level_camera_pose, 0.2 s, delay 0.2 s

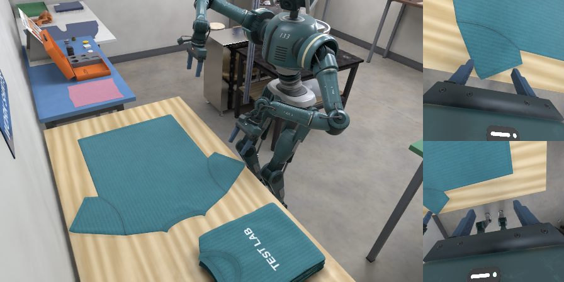R -72 659 1401, -17 98 -10, -49 0 87, 84. L 130 847 1061, -45 86 -25, -49 -1 87, 83. Base. Camera 1751, 1 61 79, 100 -2 0
R482665600483598490451500587084 L533712515455586475451499587083 B500500500

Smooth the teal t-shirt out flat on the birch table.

R468684602475596485451501587074 L532715515455586475450499587074
